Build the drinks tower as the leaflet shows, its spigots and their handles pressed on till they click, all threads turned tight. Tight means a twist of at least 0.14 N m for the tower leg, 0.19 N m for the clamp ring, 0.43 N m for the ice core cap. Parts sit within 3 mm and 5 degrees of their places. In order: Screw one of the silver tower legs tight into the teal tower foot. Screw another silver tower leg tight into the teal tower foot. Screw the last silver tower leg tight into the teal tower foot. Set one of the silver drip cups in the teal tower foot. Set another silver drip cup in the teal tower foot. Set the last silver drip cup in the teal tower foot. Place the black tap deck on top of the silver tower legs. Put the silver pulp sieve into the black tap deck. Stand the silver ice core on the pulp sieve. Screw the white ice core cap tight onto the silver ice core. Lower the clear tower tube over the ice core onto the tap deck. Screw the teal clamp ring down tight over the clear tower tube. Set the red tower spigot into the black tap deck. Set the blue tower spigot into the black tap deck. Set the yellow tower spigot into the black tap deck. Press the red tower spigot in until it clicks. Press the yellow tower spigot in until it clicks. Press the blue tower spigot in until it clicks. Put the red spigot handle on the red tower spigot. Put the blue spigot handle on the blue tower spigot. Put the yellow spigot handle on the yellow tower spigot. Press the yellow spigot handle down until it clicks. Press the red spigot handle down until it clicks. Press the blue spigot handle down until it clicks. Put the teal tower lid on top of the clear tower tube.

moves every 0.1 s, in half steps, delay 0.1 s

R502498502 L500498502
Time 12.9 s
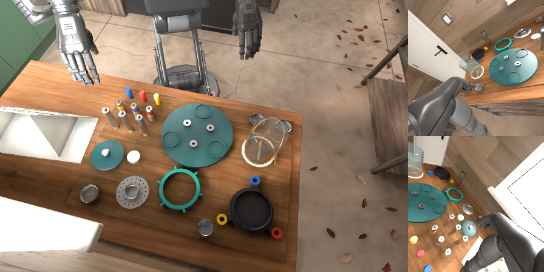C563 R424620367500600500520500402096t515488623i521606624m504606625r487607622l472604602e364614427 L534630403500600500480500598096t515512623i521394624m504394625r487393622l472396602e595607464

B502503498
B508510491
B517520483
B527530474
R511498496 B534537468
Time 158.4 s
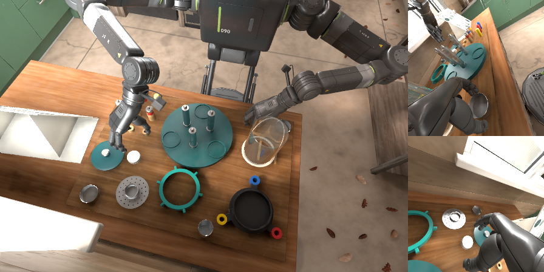C563 R449653321510599489423500436075t515502624i524592626m506592625r490540566l479539560e420590408 L557680358500600500598500519065t515493624i523414626m506413625r490460566l479461560e656630380

R404544430491508494500
R406542430489506494500
R408542430489506494500e511544467
R408542430491508494500e521546461
R410540430491508494500e530548450
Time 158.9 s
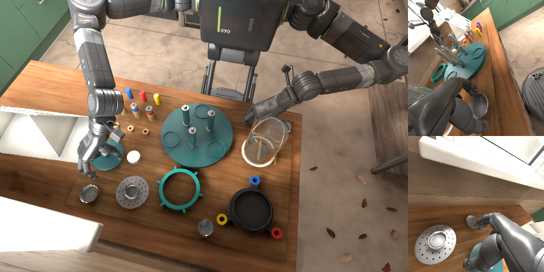C563 R429663305514597483420501440075t515502624i524592626m506592625r490540566l479539560e420601403 L557680358500600500598500519065t515493624i523414626m506413625r490460566l479461560e656630380

R425534441490506496500
R443526454492504497500
R468516472494504499500
hold
hold
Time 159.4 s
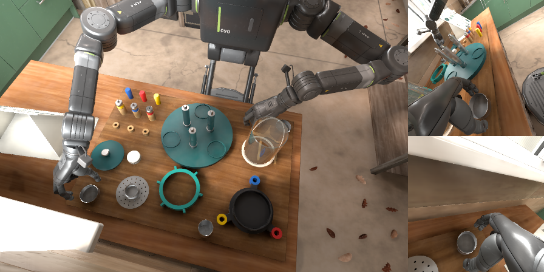C563 R410672290517596476417501444075t515502624i524592626m506592625r490540566l479539560e427611393 L557680358500600500598500519065t515493624i523414626m506413625r490460566l479461560e656630381

hold
R502498502500500500500
hold
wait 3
R502496500
hold
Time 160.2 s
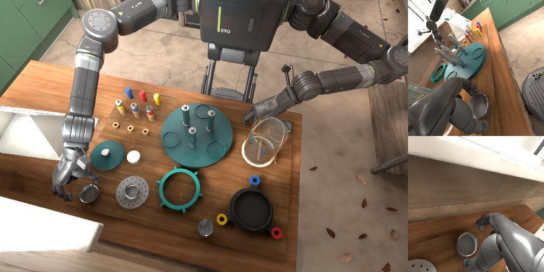C563 R409673289516596475417500445075t515502624i524592626m506592625r490540566l479539560e427612393 L557680358500600500598500519065t515493624i523414626m506413625r490460566l479461560e656630381

R502496500
R502496502
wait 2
Lt500497500i500502500m500503500
Lt500495500i500504500m500505500
hold
Lt500496500i500504500m500505500
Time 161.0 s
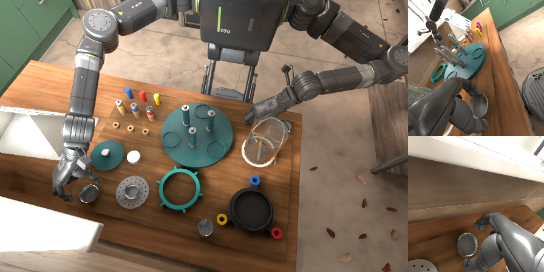C563 R410672289516596475417500445075t515502624i524592626m506592625r490540566l479539560e427611393 L557680358500600500598500519060t515491624i523415626m506416625r490460566l479461560e656630381

Lt500496500i500504500m500505500
Lt500496500i500504500m500505500
Lt500501500i500505500m500499500
Lt500496500i500501500m500501500r500500499
Lt500491499i500502499m500503499r500500497l500500498
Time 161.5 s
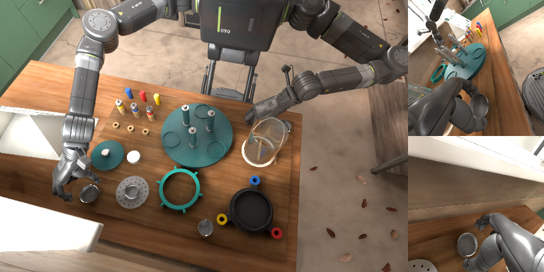C563 R410672289516596475417500445075t515502624i524592626m506592625r490540566l479539560e427611393 L557680358500600500598500519054t515489625i524421626m506420625r490460566l479461560e656630381

Lt501486499i500504499m500506499
Lt501488499r500500497l501500497
Lt501488499i499507500m500507499r500500497
Lr500500497l501499498
Lr500500497l501500498
Lr500500497l500500498
